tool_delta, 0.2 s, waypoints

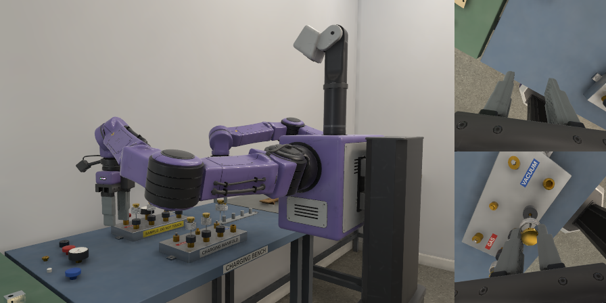R -23 239 1157, 0 100 0, 100 0 3, 23. L -279 223 840, 0 100 1, 32 -1 95, 45. Base. Camera 405, 0 6 100, 100 0 0

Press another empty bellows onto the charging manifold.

R500501507500500500477 L500500500
